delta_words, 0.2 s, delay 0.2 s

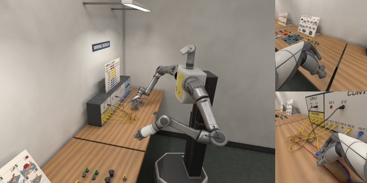R -1 899 1749, 16 80 -58, -97 0 -26, 0, tips 18 39 122, 19 61 124, 7 49 68, -11 47 60. L 26 749 1021, -35 80 48, 81 0 59, 12, tips 17 -31 122, 18 -71 123, 7 -46 80, -11 -43 71. Base. Camera 932, 1 37 93, 100 -2 0

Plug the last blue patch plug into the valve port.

R right 37 up 71 away 39 cw 19 tipright 2t501509497i502491496m500500500r500500500 L right 1 close 1t500500500i500501500m500500500r500500499 B500500500
